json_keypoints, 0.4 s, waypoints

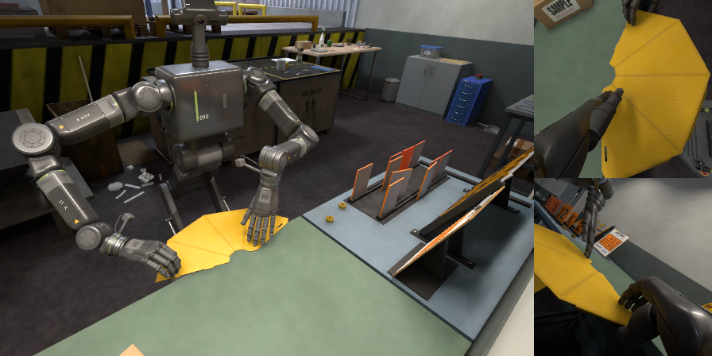R 418 -355 825, 45 38 -80, 61 52 59, 36, tips 16 22 125, 21 72 125, 4 74 126, -12 73 122, -27 75 109. L 412 -31 857, -33 27 -91, -56 72 42, 29, tips 55 -104 74, 27 -143 97, 4 -153 102, -18 -145 97, -39 -120 89. Base. Camera 1018 -504 1487, -66 54 -53, 62 79 3
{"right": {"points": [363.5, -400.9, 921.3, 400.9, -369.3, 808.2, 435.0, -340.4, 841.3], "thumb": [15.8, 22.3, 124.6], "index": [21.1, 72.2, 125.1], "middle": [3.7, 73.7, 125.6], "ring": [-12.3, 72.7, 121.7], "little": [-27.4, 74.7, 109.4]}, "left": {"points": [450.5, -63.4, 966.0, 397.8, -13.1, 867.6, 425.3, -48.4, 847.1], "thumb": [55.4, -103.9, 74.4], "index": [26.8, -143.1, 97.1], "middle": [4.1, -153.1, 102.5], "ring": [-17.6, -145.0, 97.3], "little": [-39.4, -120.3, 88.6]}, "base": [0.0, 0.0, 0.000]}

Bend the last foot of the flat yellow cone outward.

{"right": {"points": [315.2, -465.6, 903.5, 367.4, -422.7, 801.3, 394.8, -401.2, 836.2], "thumb": [16.7, 26.4, 123.6], "index": [21.1, 72.0, 125.1], "middle": [4.0, 71.7, 124.6], "ring": [-12.3, 72.4, 121.6], "little": [-27.1, 74.9, 109.2]}, "left": {"points": [453.5, -66.0, 948.2, 398.1, -14.4, 853.6, 416.0, -37.8, 836.5], "thumb": [55.4, -104.0, 74.6], "index": [26.9, -143.0, 96.9], "middle": [3.7, -138.0, 115.6], "ring": [-17.7, -144.9, 97.4], "little": [-40.1, -122.8, 85.2]}, "base": [0.0, 0.1, 0.000]}
